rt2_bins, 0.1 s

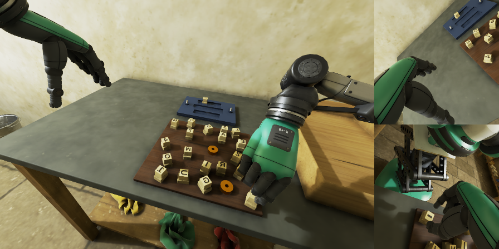R 390 -207 66, 1 1 -100, -77 64 0, 17, tips 15 24 125, 15 69 126, 7 43 74, -10 40 66, -22 39 60. L 581 139 195, 0 0 -100, -88 48 0, 96, tips 15 12 123, 21 -106 124, 4 -106 125, -13 -107 122, -28 -104 102. Base. Head -10 14. Camera 260 -17 329, 79 -18 -58, -17 -98 7

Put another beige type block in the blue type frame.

0 129 128 124 128 129 128 210 128 128 128 128 128 128 128 128 128 128 128 128 128 128 128 128 128 128 128 128 128 0 128 128 128 128 128 128 128 128 128 128 128 128 128 128 128 128 128 128 128 128
